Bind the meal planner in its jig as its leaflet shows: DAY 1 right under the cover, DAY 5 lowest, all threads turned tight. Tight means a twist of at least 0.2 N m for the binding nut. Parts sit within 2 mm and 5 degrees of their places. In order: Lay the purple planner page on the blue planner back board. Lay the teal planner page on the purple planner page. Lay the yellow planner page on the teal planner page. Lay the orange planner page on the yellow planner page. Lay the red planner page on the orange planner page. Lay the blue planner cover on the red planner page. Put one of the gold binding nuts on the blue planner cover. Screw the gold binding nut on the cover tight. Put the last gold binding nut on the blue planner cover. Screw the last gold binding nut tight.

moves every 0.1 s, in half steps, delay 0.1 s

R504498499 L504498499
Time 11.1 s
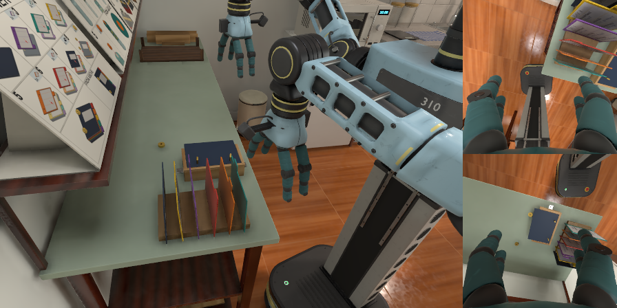C539 R508576448500600500547500411112t519434631i519566631m481566631r481434631e569532493 L529591352500600500454500589112t519566631i519434631m481434631r481566631e578551295

B499496504
B495486513
L501500502 B490473526
B486461537
B484452545
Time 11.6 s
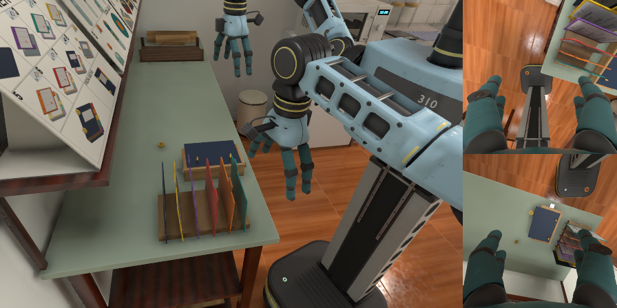C539 R504575450500600500552500415112t519434631i519566631m481566631r481434631e561532500 L531591355500600500448500585112t519566631i519434631m481434631r481566631e583551302

R499502508 B483448549
B483448549
B484453545
B487461538
B491472527
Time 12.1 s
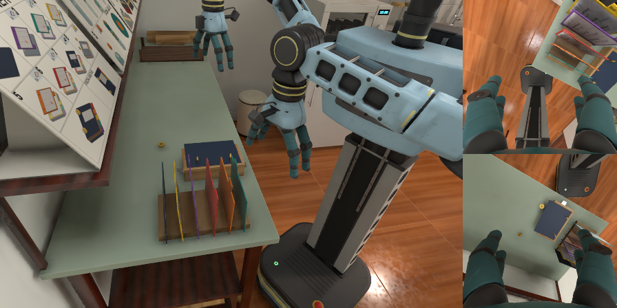C539 R489576457501600500566499425112t519434631i519566631m481566631r481434631e538532514 L531592367500600500434501575112t519566631i519434631m481434631r481566631e593551323

B495486513
hold
hold
hold
hold
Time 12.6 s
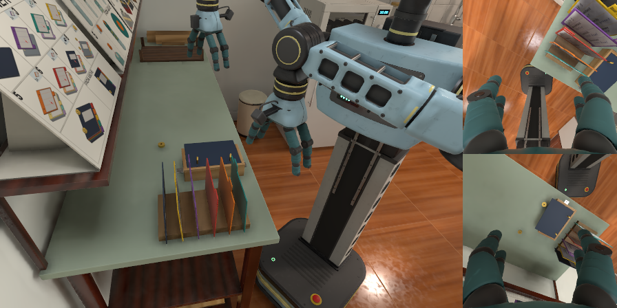C539 R488575456500600500568500426112t519434631i519566631m481566631r481434631e535532515 L532592367500600500433500574112t519566631i519434631m481434631r481566631e594551325

hold
hold
hold
hold
R502500487500480500500t500508500i500492500m500492500r500508500 L509500477
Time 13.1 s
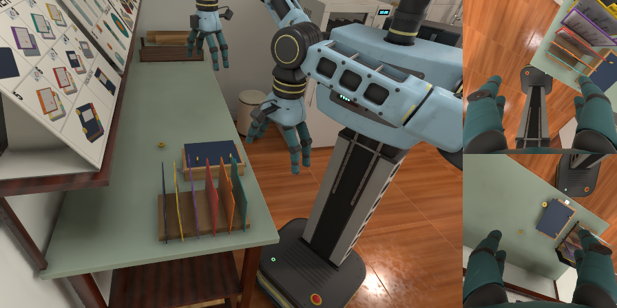C539 R487576457500600500567500426112t519434631i519566631m481566631r481434631e535532516 L532592368500600500433500574112t519566631i519434631m481434631r481566631e594551326

R500504479497460500500t500512500i500488500m500488500r500512500 L512500458
R498508470497440500500t500511500i500489500m500489500r500511500 L515500443
R499508464497432500500t500511499i500490499m500490499r500511499 L517498436
R499510462497426500500t500511500i500489500m500489500r500511500 L518498435
R498510460496422501500t500511500i500489500m500489500r500511500 L518498435
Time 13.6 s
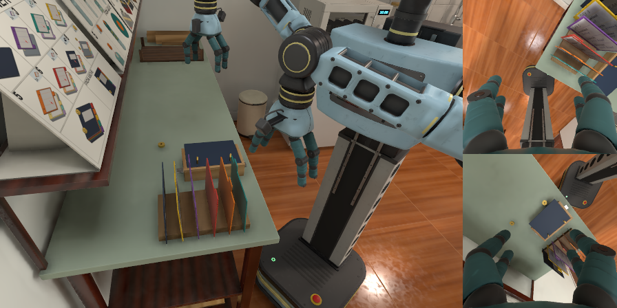C539 R486577451501600499591499459083t519452631i519550631m481550631r481450631e527537514 L534591357500600500433500574112t519566631i519434631m481434631r481566631e600552320

R498510457496416501500t500512500i500488500m500488500r500512500 L517500436
R498510457494412502500t500512500i500489500m500489500r500511500e462514477 L517500436
R497512453494408502500t500512500i500489500m500489500r500511500e467506476 L517500436
R497512453494406502500t500512500i500488500m500488500r500512500e470500473 L518498435
R497512450494402502500t500512500i500488500m500488500r500512500 L518498435
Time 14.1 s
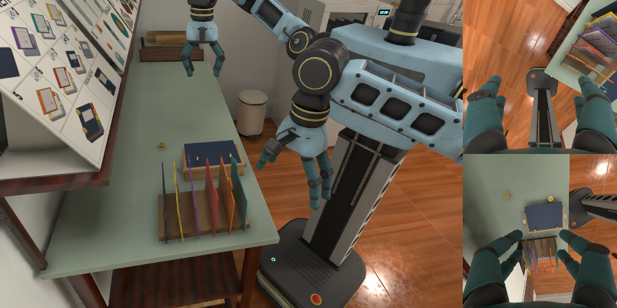C539 R485580441502600497597499523048t519470631i519534631m481534631r481466631e519540509 L537592343500600500433500574112t519566631i519434631m481434631r481566631e607553316

R496512449493400504500t500512500i500488500m500488500r500512500 L517498436
R496512446491396505500t500512500i500487500m500487500r500513500 L517500436
R496514446491394505500t500506500i500488500m500487500r500512500 L517500436
R496514446491394505500t500504500i500494500m500494500r500506500 L517498436
R496514446491394508500i500498499m500498499r500502499 L516498439
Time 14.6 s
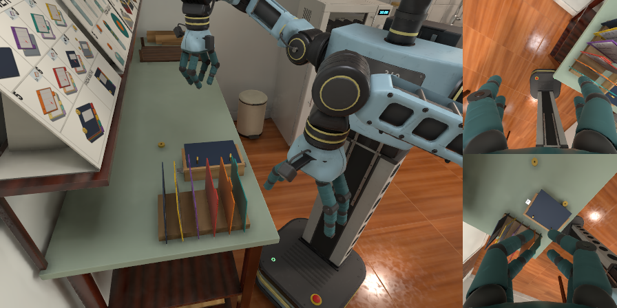C539 R484583430504600494554503584017t519484631i519517632m481517632r481483632e514537502 L540592329500600500433500574112t519566631i519434631m481434631r481566631e612554312

R497512444489394509500t500506499i500494498m500494498r500506498 L513498457
R497512444489392509500t500501500i500497500m500498500r500502500 L507500478
R496512446489392509500
R494512447489394509500
R494512447489396509500
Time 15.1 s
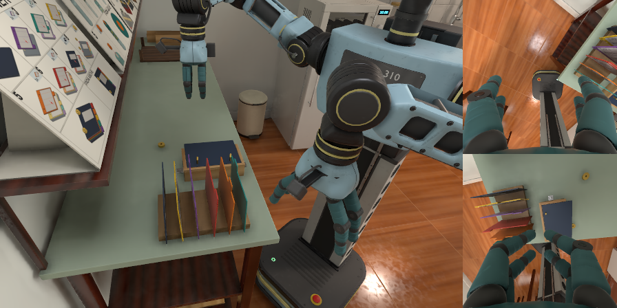C539 R482586418504599491478510597012t519486631i519514631m481515631r481485631e510533494 L541592324500600500433500574112t519566631i519434631m481434631r481566631e614554311

R496512446491398511500
R497514447489398512500
R497512447489400512500
R497512450489404512500
R497510453491408511500
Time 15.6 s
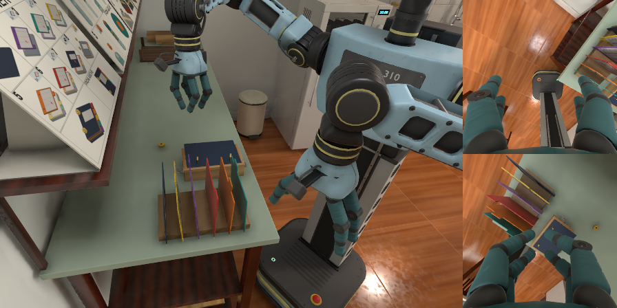C539 R481589407505599488417511555013t519486631i519514631m481515631r481485631e506532485 L541592324500600500433500574112t519566631i519434631m481434631r481566631e614554311

R497510456491412511500
R498510457491416511500e482512466
R496510459489422512500
R497510463491428511500
R497508466492446509500
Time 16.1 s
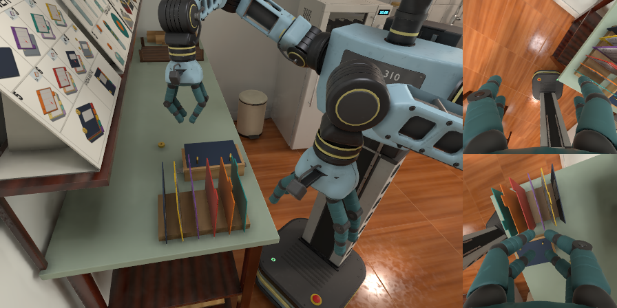C539 R479592397506599485400506496013t519486631i519514631m481515631r481485631e503534478 L541592324500600500433500574112t519566631i519434631m481434631r481566631e614554311

R500508469494464505500
R502504477497482503500
hold
hold
hold
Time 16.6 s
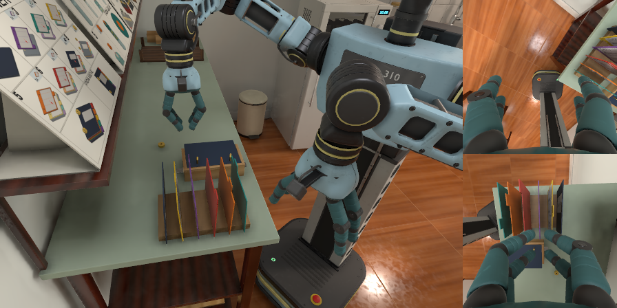C539 R479593393507598484402503480013t519486631i519514631m481515631r481485631e502534474 L541592324500600500433500574112t519566631i519434631m481434631r481566631e614554311

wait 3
R503498503 L506498500
hold
hold
R504498502
hold
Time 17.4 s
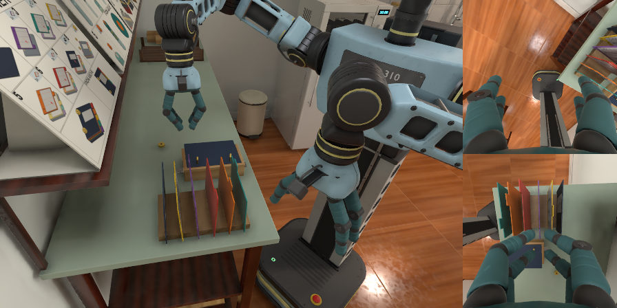C539 R479593393506598484402503480013t519486631i519514631m481515631r481485631e502534475 L541591324500600500433500574112t519566631i519434631m481434631r481566631e615554311

R503498500
hold
R503502500 L503502500
R503512500e499514496 L503514500e498514501
R503530500e499532496 L503530500e498530501
R503548500e499548496 L503548500e498548501
R503562500e497556497 L501560502e497558500
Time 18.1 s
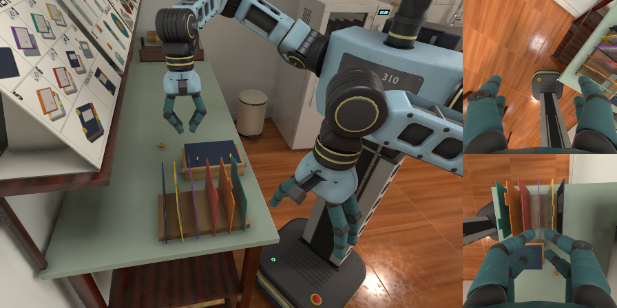C539 R479597393507598484402503480013t519486631i519514631m481515631r481485631e502538474 L541596324500600500433500574112t519566631i519434631m481434631r481566631e615558311

R503560500e497554497 L501560502e497556500
R503554503e497550497 L503554500e498552501
R503546503e500548497 L504550502e498550501
R504548502e500550497 L504550502e498552501
R503548500e499552496 L503550500e498552501
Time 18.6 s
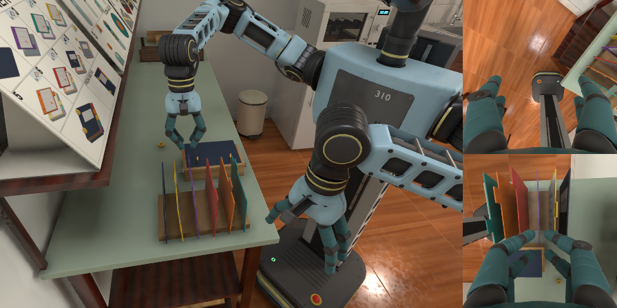C539 R479609393506598483402503480013t519486631i519514631m481515631r481485631e501549475 L541608324500600500433500574112t519566631i519434631m481434631r481566631e615570311

R503550500e499552496 L503550500e498552501
R501548502e499552496 L503548500e498552501
R503542500e502550496 L503540500e497548503
R503526500e502538496 L503526500e497536503
hold
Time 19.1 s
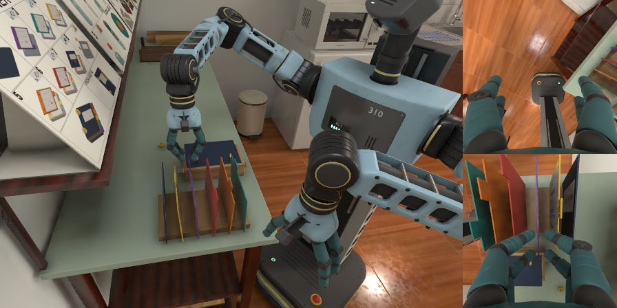C539 R479619393507598484402503480013t519486631i519514631m481515631r481485631e502560475 L541618324500600500433500574112t519566631i519434631m481434631r481566631e615580311

hold
hold
hold
R507518496500498500500
R512534492500496500500
R513548494
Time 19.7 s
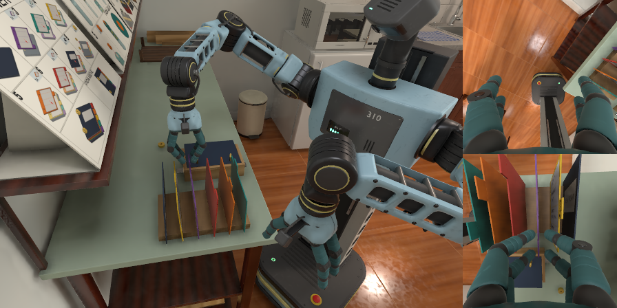C539 R479621393507598484402503480013t519486631i519514631m481515631r481485631e501561474 L541618324500600500433500574112t519566631i519434631m481434631r481566631e615581311

R510550497
R507544499
R504536502
R504522502
hold
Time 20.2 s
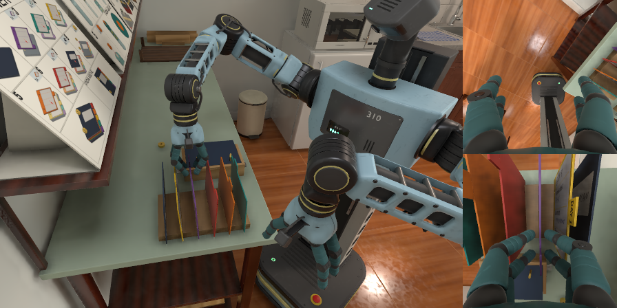C539 R481630392507598484402503478013t519486631i519514631m481515631r481485631e500563473 L541618324500600500433500574112t519566631i519434631m481434631r481566631e615581311

hold
hold
hold
R503502500t500506500i500494500m500494500r500506500
R502504499500500503500
Rt500506500i500494500m500494500r500506500
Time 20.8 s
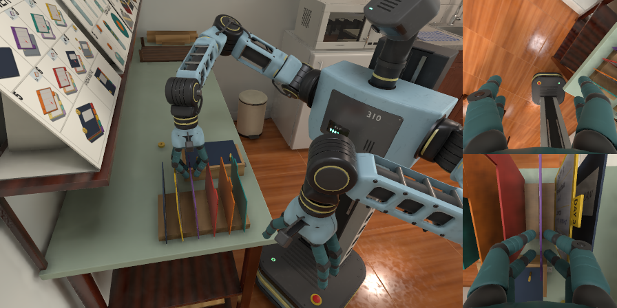C539 R481631392507598484402503478005t519490631i519511631m481512631r481488631e500563473 L541618324500600500433500574112t519566631i519434631m481434631r481566631e615581311

Rt500506500i500494500m500494500r500506500
R501498502500500500500i500495500m500494500r500506500
Rt500508496i500488494m500488494r500511494
Rt500515491i500476485m500477486r500522486
Rt500521486i500468477m500469478r500530478
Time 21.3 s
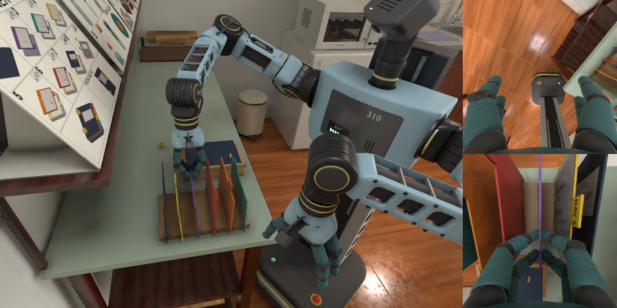C539 R481632392506598484402503478000t519494631i519507631m481507631r481493631e500563473 L541618324500600500433500574112t519566631i519434631m481434631r481566631e615581311

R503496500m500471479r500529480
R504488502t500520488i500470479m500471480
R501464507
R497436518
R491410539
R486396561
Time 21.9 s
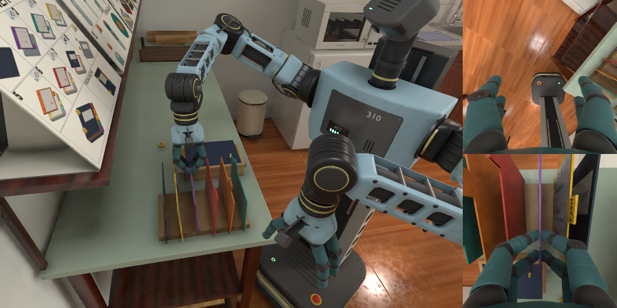C539 R480625394506598484402502478000t519494630i519507631m481506631r481494630e502561476 L541618324500600500433500574112t519566631i519434631m481434631r481566631e615581311

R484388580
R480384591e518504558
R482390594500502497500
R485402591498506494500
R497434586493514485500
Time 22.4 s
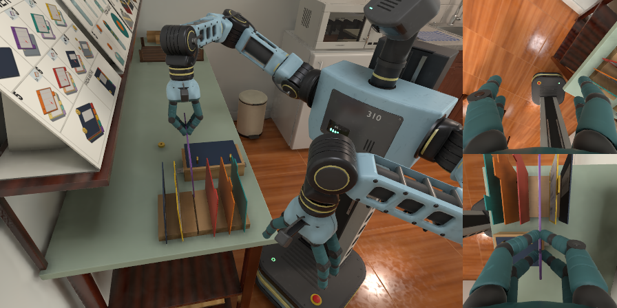C539 R476602411506598482402502479000t519494630i519507631m481506631r481494630e506562490 L541618324500600500433500574112t519566631i519434631m481434631r481566631e615581311

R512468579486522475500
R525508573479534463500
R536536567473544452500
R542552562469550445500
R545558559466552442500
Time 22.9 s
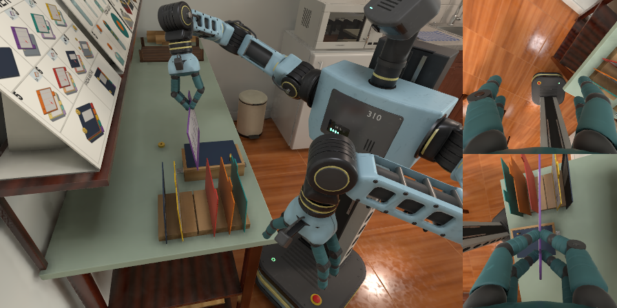C539 R480599426522591465403523499000t519494630i519507631m481506631r481494630e510581505 L541618324500600500433500574112t519566631i519434631m481434631r481566631e615581311

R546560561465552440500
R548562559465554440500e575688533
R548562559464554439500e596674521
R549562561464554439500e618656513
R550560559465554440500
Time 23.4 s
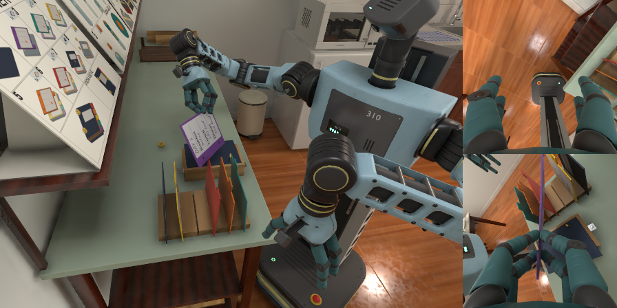C539 R489611438535564431426564522000t519494630i519507631m481506630r481493630e526621512 L541618324500600500433500574112t519566631i519434631m481434631r481566631e615581311

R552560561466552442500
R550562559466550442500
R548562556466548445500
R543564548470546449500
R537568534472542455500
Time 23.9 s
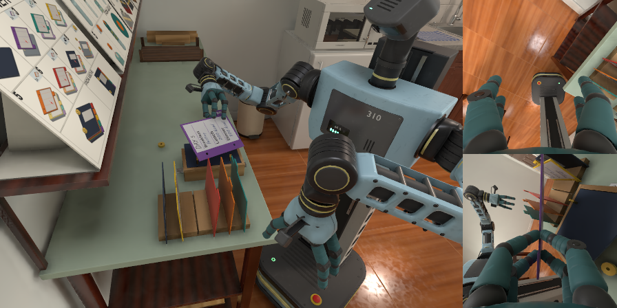C539 R498624450522530407468592522000t519494630i519507631m481506630r481493630e558641508 L541618324500600500433500574112t519566631i519434631m481434631r481566631e615581311

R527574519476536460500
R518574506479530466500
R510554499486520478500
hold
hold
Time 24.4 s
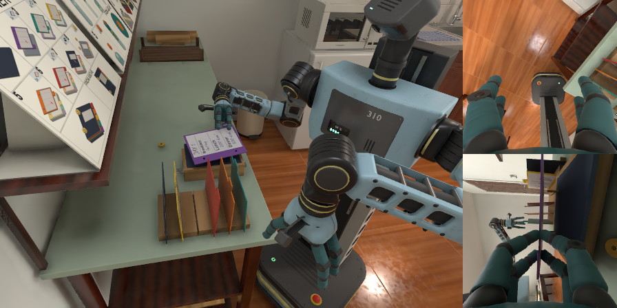C539 R502637453505511401497599510000t519494630i519507631m481506630r481493630e575646500 L541618324500600500433500574112t519566631i519434631m481434631r481566631e615581311

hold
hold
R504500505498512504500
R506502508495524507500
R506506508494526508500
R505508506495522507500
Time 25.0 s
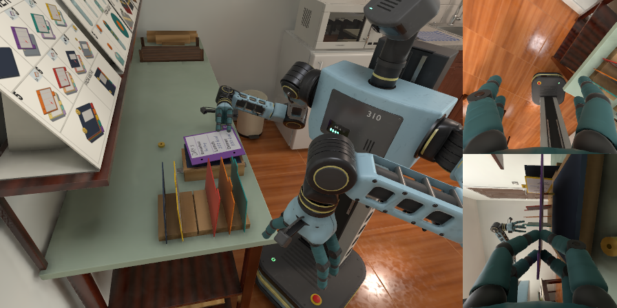C539 R502638454496509401496599509000t519494630i519507631m481506630r481493630e580647497 L541618324500600500433500574112t519566631i519434631m481434631r481566631e615581311

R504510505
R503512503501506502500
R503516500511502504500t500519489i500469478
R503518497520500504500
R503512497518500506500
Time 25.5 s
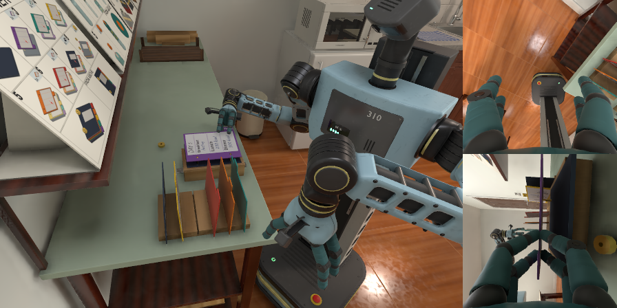C539 R502641454488511401494599511000t519494630i519507631m481506630r481493630e584647495 L541618324500600500433500574112t519566631i519434631m481434631r481566631e615581311

R503506497
hold
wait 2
Rt500510495i500483491m500485492r500516492
R503496500t500499500i500499500m500501500r500501500
Rt500498500i500502500m500502500r500498500
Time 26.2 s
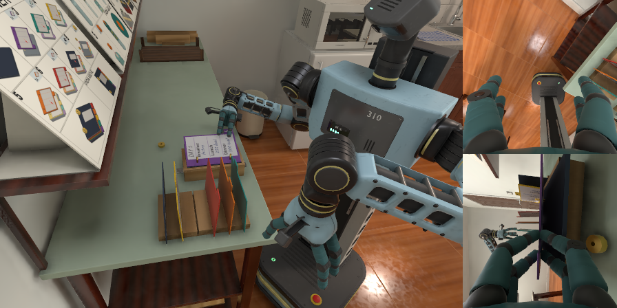C539 R503642454488517402492598518000t519493630i519507631m481507631r481493631e584646496 L541618324500600500433500574112t519566631i519434631m481434631r481566631e615581311

Rt500496500i500504500m500504500r500496500
Rt500494500i500506500m500506500r500494500
R501500502t500494500i500507499m500506500r500494499
R499504511t500496500i500504500m500504500r500496500
R497508521
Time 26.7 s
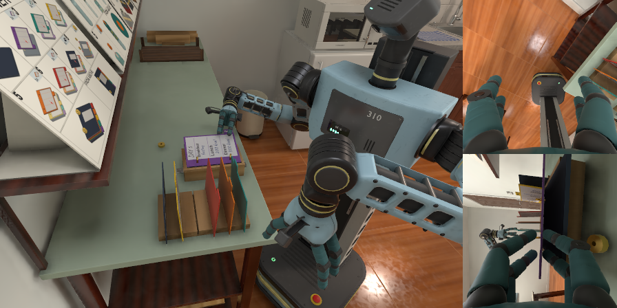C539 R503642454488517402492598518012t519486631i519514631m481513631r481486631e584646496 L541618324500600500433500574112t519566631i519434631m481434631r481566631e615581311

R495516528
R495522531
R494528534
R494530539
R491522552502500499500m500503501
